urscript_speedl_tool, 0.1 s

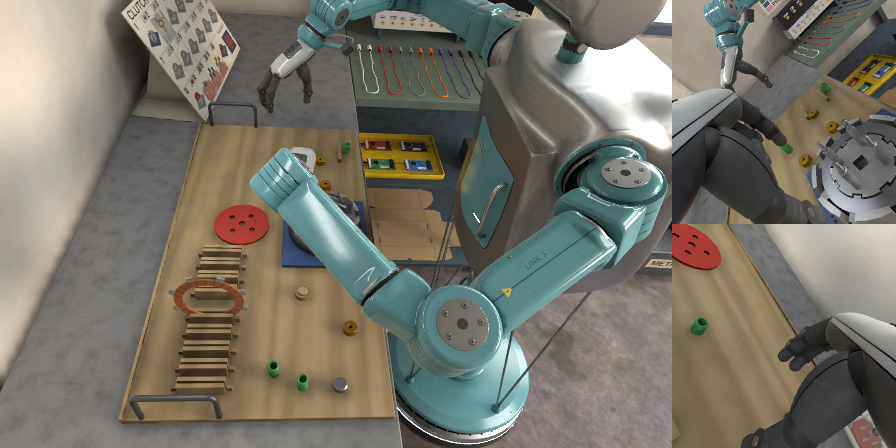R -65 580 945, 0 100 0, -89 0 -46, 79, tips 15 0 124, 24 94 125, 6 94 125. L -16 561 614, 2 96 28, -2 28 -96, 47, tips 16 -3 124, 16 -87 125, 6 -44 74. Base. Camera 1552, 6 72 69, 100 -8 0

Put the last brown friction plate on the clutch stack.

speedl(in_tool([0.000, 0.000, 0.000, 0.00, 0.00, 0.00]), a=5) # right
rq_move(46) # right
set_thumb([0.000, 0.000, 0.000]) # right
set_index([0.000, 0.000, 0.000]) # right
set_middle([0.000, 0.000, 0.000]) # right
speedl(in_tool([-0.019, 0.029, -0.041, 0.14, -0.12, -0.69]), a=5) # left
rq_move(175) # left
set_thumb([0.000, -0.048, 0.000]) # left
set_index([0.000, 0.033, 0.001]) # left
set_middle([0.000, 0.000, 0.000]) # left
set_base([0.000, 0.000, 0.00])
